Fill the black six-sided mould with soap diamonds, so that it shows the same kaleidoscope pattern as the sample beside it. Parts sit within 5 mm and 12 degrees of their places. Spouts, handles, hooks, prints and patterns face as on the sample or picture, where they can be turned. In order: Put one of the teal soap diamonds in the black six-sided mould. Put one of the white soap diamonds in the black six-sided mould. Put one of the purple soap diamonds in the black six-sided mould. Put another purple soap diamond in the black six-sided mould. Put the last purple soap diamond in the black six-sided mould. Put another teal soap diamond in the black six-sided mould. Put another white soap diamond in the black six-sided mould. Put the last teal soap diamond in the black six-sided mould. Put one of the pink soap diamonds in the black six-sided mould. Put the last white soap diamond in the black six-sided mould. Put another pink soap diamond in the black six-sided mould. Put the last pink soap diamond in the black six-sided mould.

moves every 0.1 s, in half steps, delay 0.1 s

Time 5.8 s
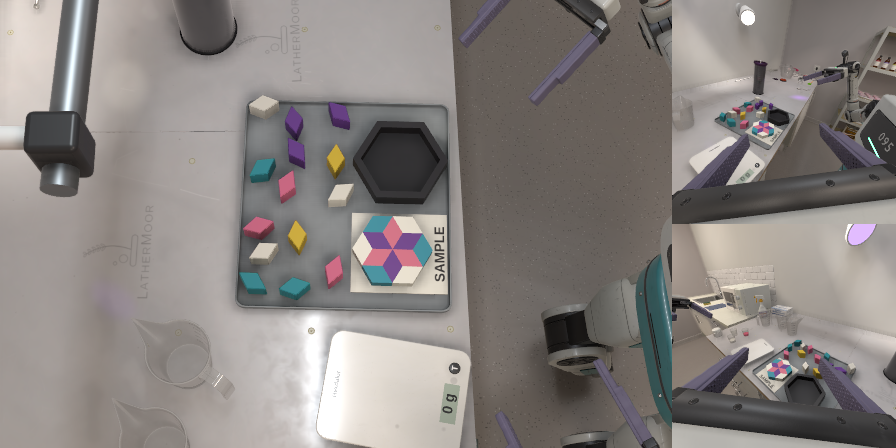C572 R561807408434537435436519575128e641849452 L573808298470536588584467542128e614851209

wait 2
R496502498
R491506496500500496500e493500501
R484512493499502493500e487498501
R478514490499502493500e483502499
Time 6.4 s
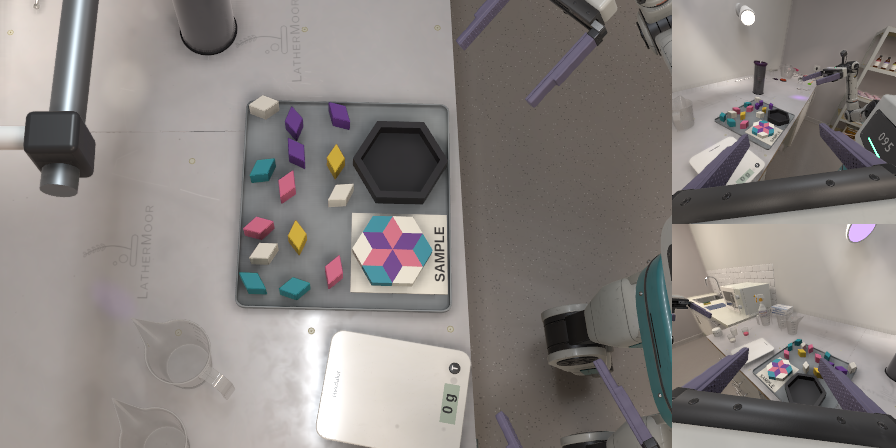C572 R559808407435538435437521575128e639849452 L573808298469536588584467542128e614851209

R473518488500502491500e478498501
R467522485500504489500e475494502
R464526482501506487500e471494500
R463528481504506486500e467494500
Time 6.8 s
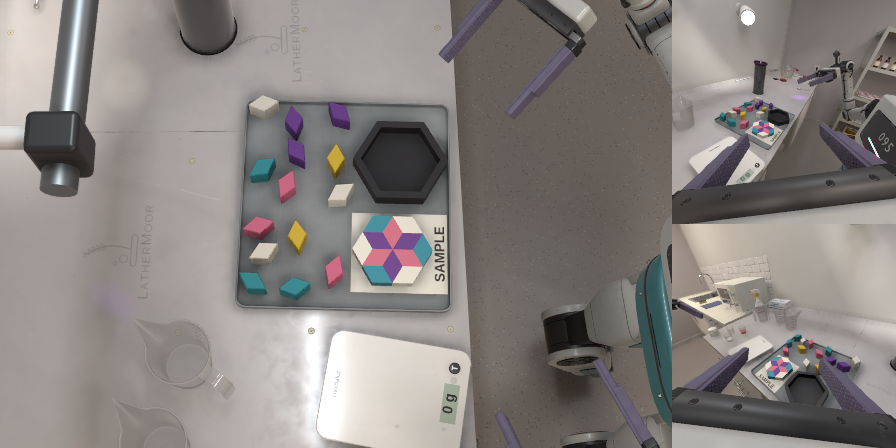C572 R552813404436544437441526577128e634848453 L573808298469536588584467542128e614851209

R459530479504506486500e465490500
R458534477505508485500e465488500
R458536477507510485500e465488500
R458538477508510486500e463486499
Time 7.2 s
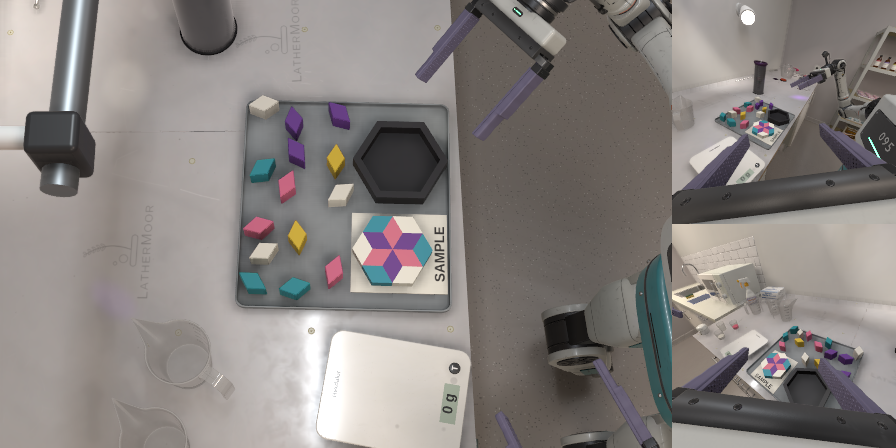C572 R543821399439554442449529581128e626845453 L573809298469536588584467543128e614851209

R459538479510512487500e463482499
R459538484512514488500e465480500
R460538486514514489500e467480500
R463538490513514491500e470478499
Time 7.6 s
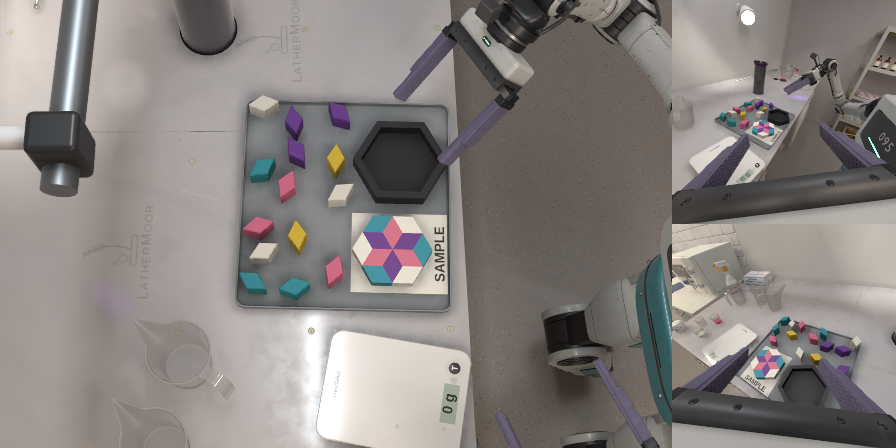C572 R534829395439565454460525588128e618841453 L573809298469536588584467543128e614851209

R466536493514516493500e474478499
R468534499514516493500
R471530502515516496500
R473528507514516498500e482478501
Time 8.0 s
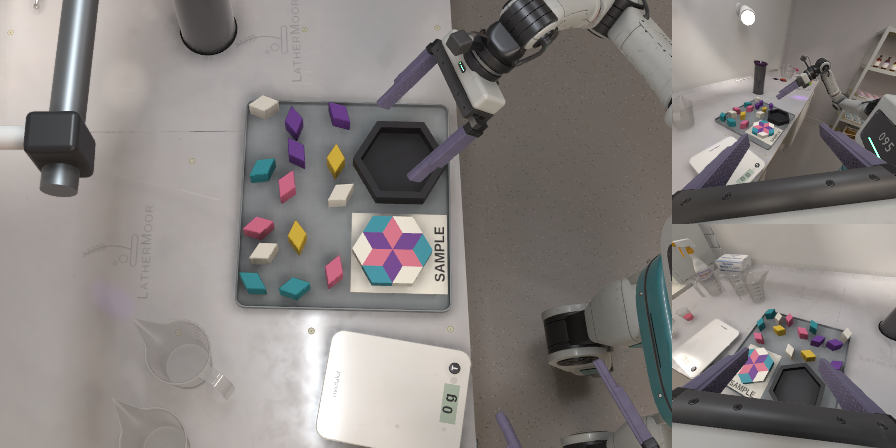C572 R526837394438573469473517595128e612836453 L573808298469536588584467542128e614851209

R476526509514514498500e489474506
R479522512513514499500e489478504
R481518513511514500500e490482502
R484516515511512500500e493484501
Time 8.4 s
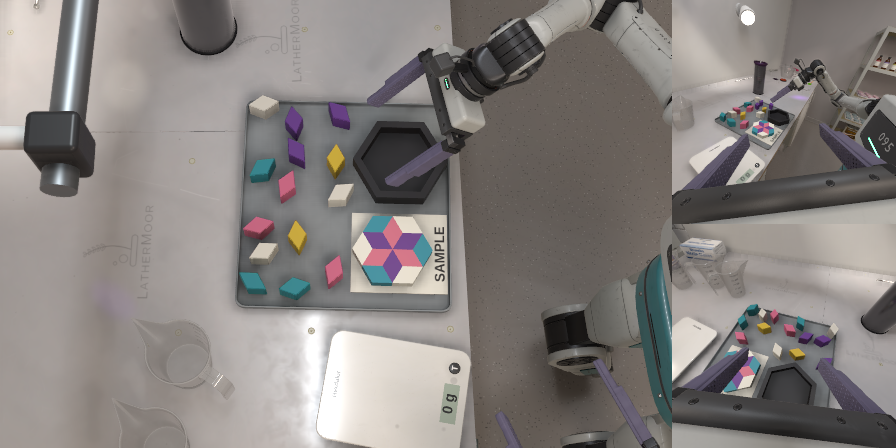C572 R522842397436576484484507598128e609831453 L573809298470536588584467542128e614851209

R487512514510510502500e497484503
R491510511508508501500e497488503
R491508509506506501500e496494500
R494504508504504502500e498494499
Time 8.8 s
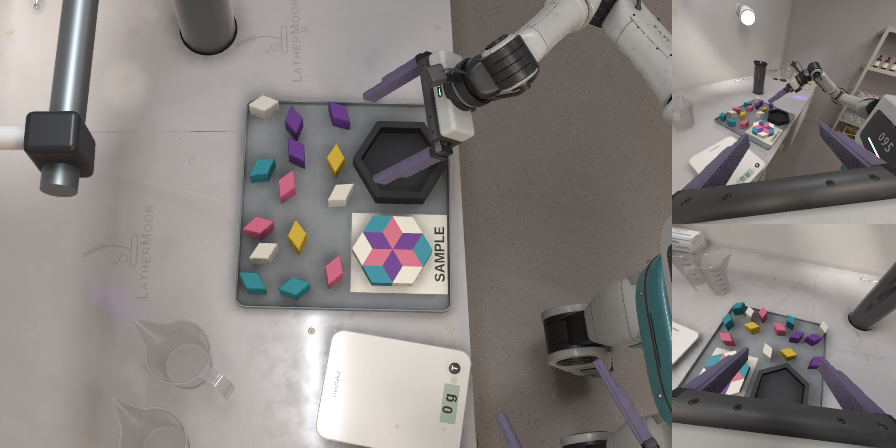C572 R519844400435576493490501600128e608828453 L573808298470536588584467542128e614851209

Re502496501
R500500500
hold
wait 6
R483502499500500500460
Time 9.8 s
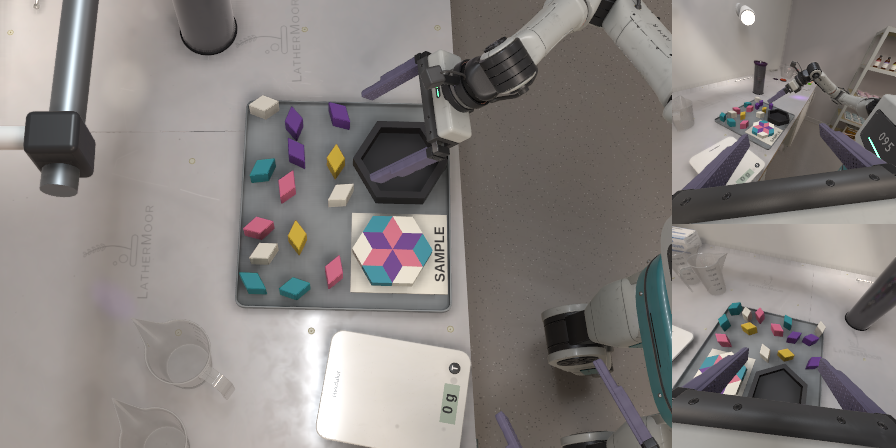C572 R519845400434575494491500600128e608828453 L573808298470536588584467542128e614851209

R461504498500500500460
R432508496500500500460
R408512494
R399516491500498500460
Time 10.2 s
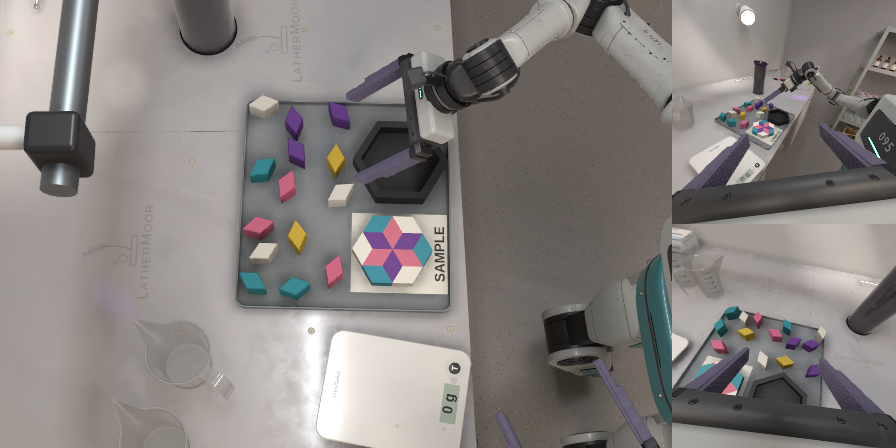C572 R508846399435576494491500600105e598832446 L573808298469536588584467542128e614851209

R394520492502498501460
R395528494501498503470
R400536492
R415548494
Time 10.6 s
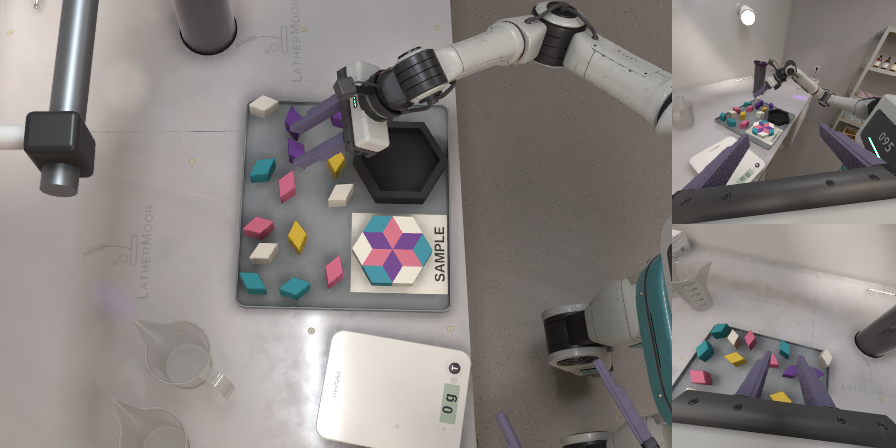C572 R485852398436576493489500599045e585834434 L573809297469536588584467543128e614851209

R436556495
R463544499
R487526501
R499512502
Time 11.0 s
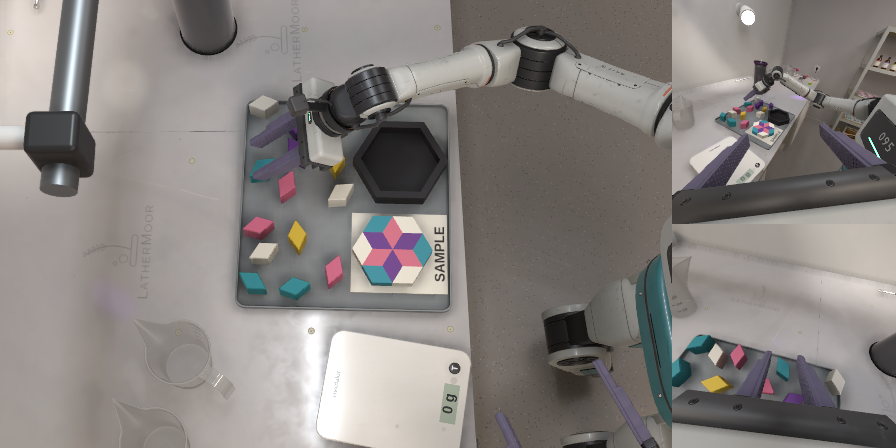C572 R473861397435576493489500599045e582836429 L572809297469536588584467543128e614851209

R502506501
R500502500
hold
hold
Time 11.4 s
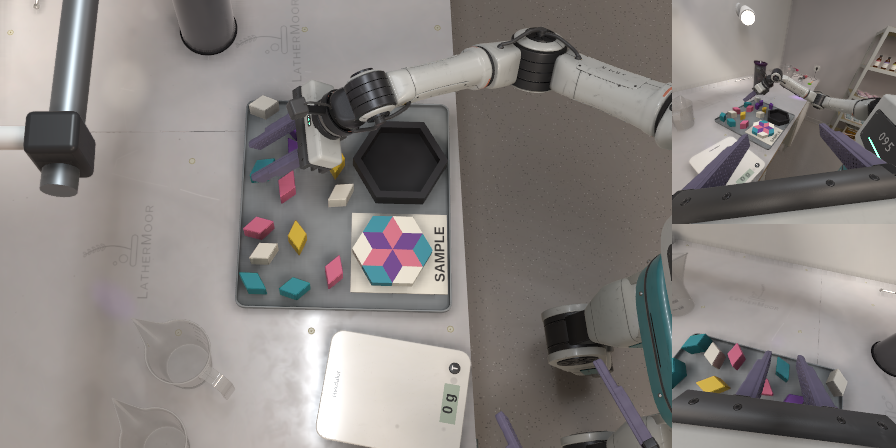C572 R473863397435575493489500599045e582837429 L573808298470536588584467542128e614851209

R500506500
R499512502500498500500
R499522502
R500528500
R500524500
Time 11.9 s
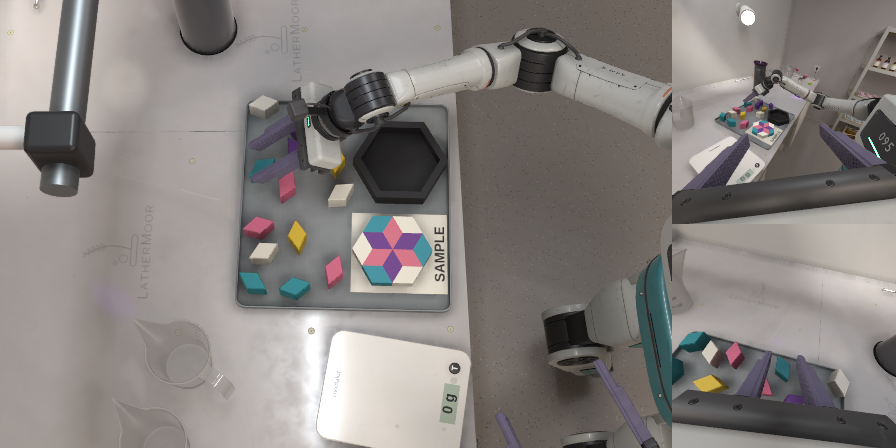C572 R473866397435575492488500599045e583839429 L573808298470536588584467542128e614851209

R500514500
R500508500
hold
R500500500
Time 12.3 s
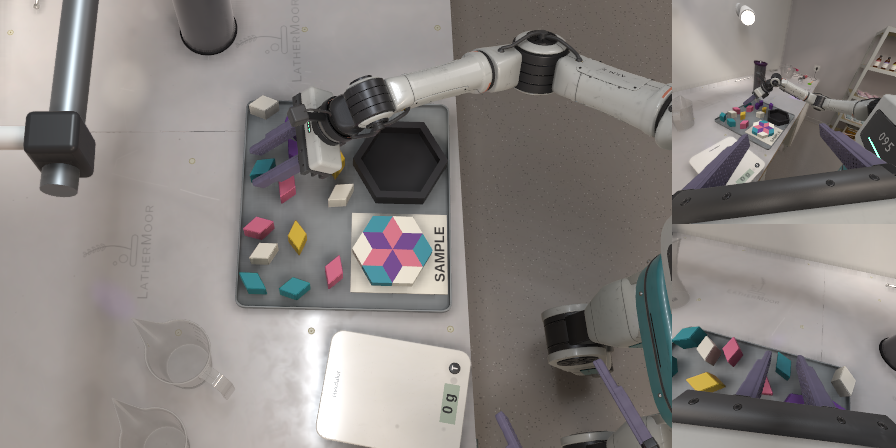C572 R473869397435575492489500599045e584839429 L573808298470536588584467542128e614851209

R500500500500500500476
hold
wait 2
R500498500
hold
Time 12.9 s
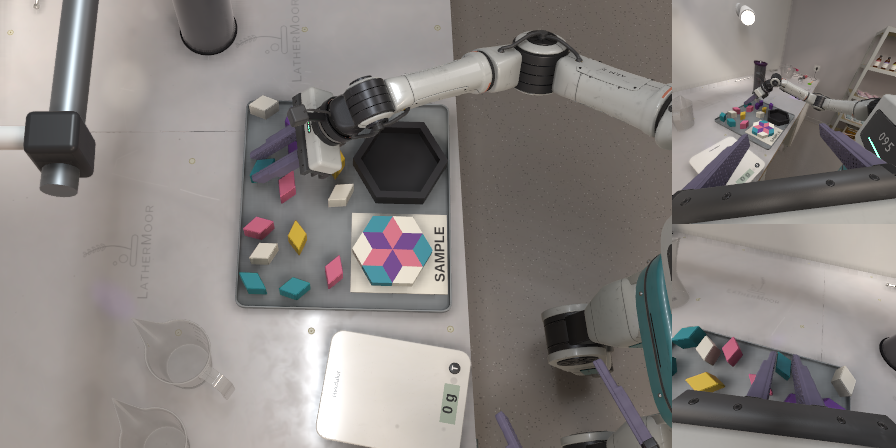C572 R473869397435575493489500599025e584839430 L573808298470536588584467542128e614851209

R500496500
R500486500
R502470501500500500494
R507446503
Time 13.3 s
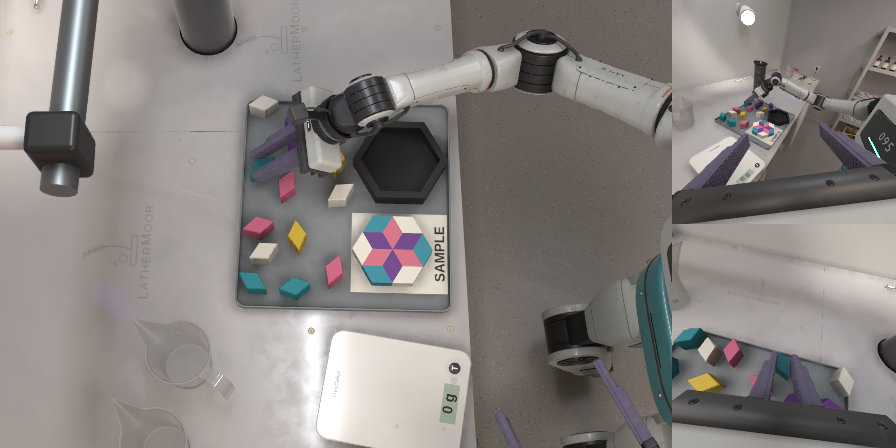C572 R473866397435575493489500599025e583838430 L573808298470536588584467542128e614851209

R519428506500502500500
R548442515500504500500
R575470523500506500500
R589490527498506499500
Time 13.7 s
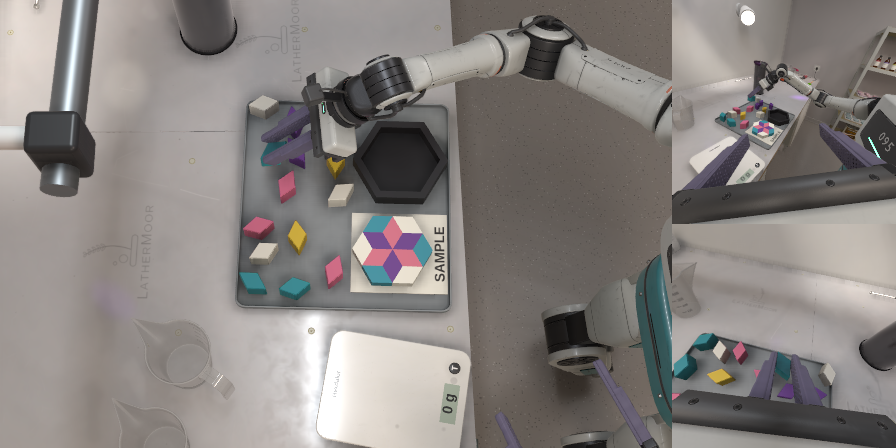C572 R483854400434575495492500600025e588835437 L573809297470536588584467542128e614851209

R593498527499506497500
R593502527501506498500
R594504529501508498500
R595504528499508497500
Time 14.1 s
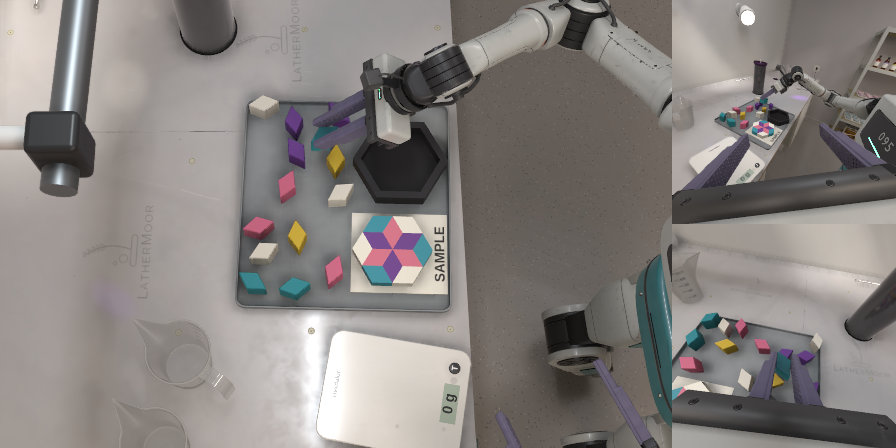C572 R504854406434575498497500600025e603833450 L573808297470536588584467542128e614851209

R592506529499506497500
R582510526499506497500
R568512520
R540514509500502500500
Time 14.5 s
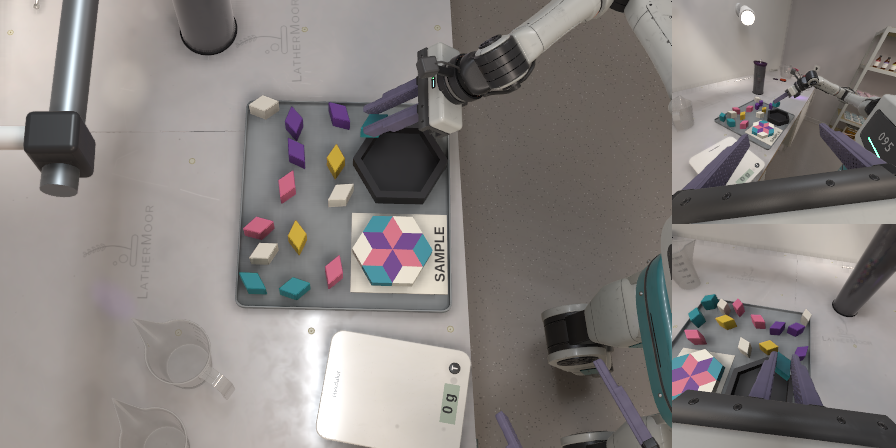C572 R522855412434575501501500600025e621820460 L573808298470536588584467542128e614851209

R516512503500502500500
R504510502
hold
hold
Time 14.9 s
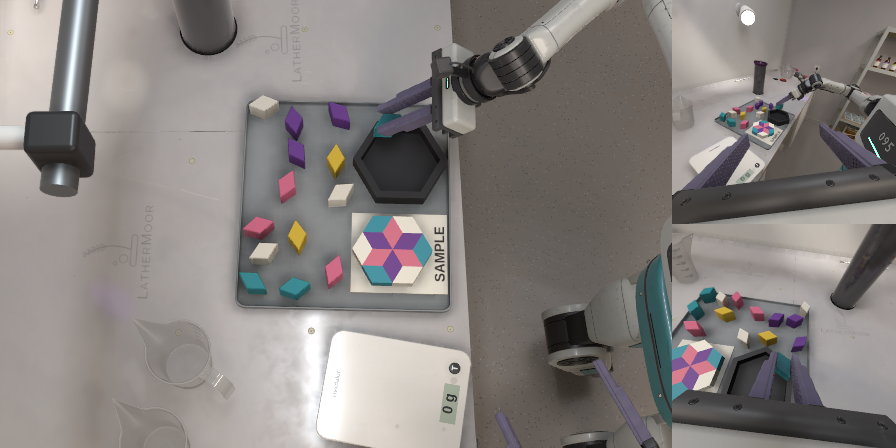C572 R524857412434575501502500600025e624818460 L573808298470536588584467542128e614851209

hold
hold
R500510500
R500522500
R500532500
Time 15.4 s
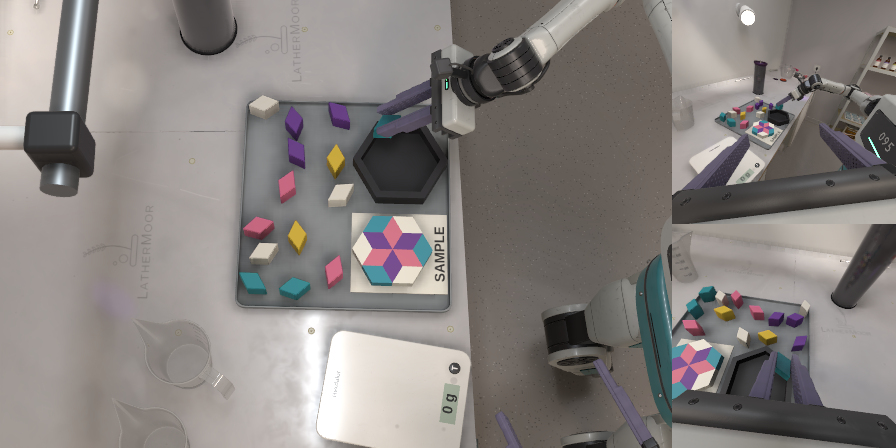C572 R524859412434575501502500600025e624818461 L573808298470536588584467542128e614851209

R500536500
R500532500
R500524500
R500514500
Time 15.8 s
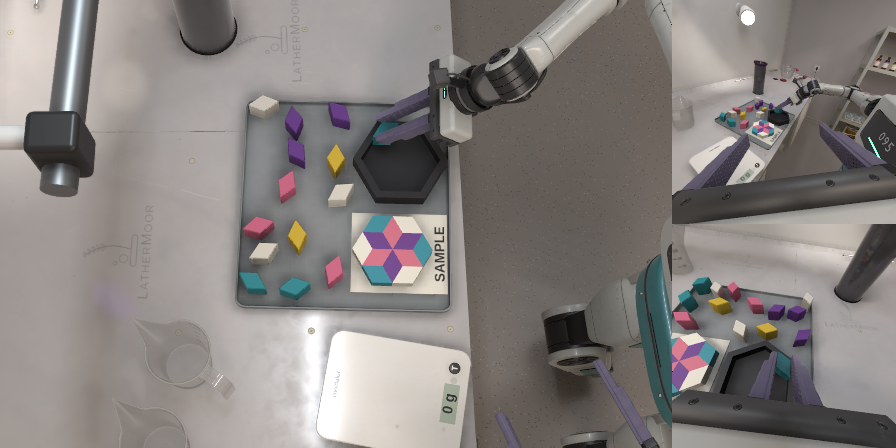C572 R524866412434575501502500600025e625818461 L573808298470536588584467542128e614851209

R500508500500500500510
R502506501500500500506
hold
hold
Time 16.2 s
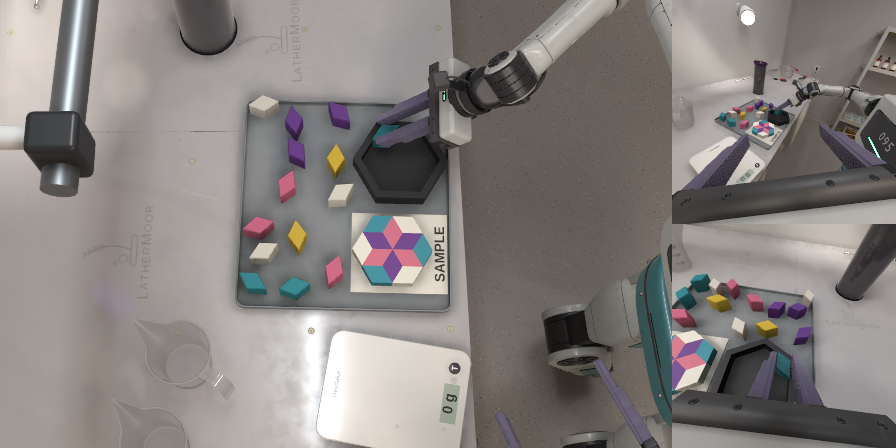C572 R524868412434575501502500600035e625818461 L573808298470536588584467542128e614851209

hold
hold
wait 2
R500484500500500500515
R493468501
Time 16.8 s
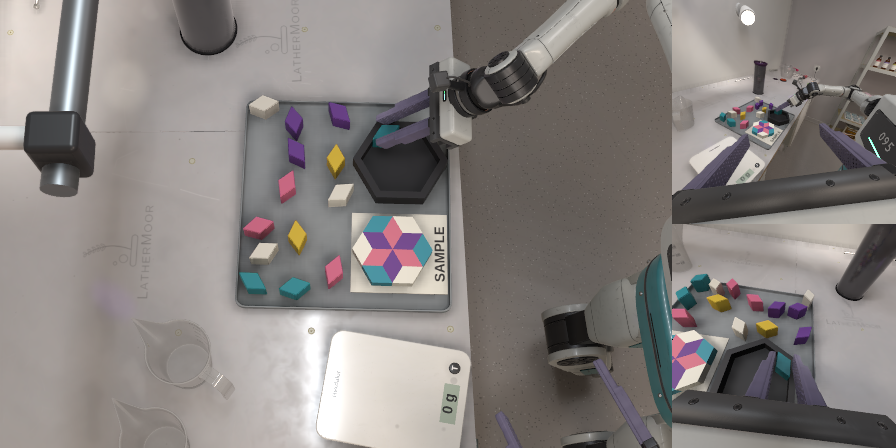C572 R524866412434575501502500600031e625818461 L573809298470536588584467542128e614851209

R466462511500506500500
R434466519500514500500
R412480524500520500500
R404494527500522500500
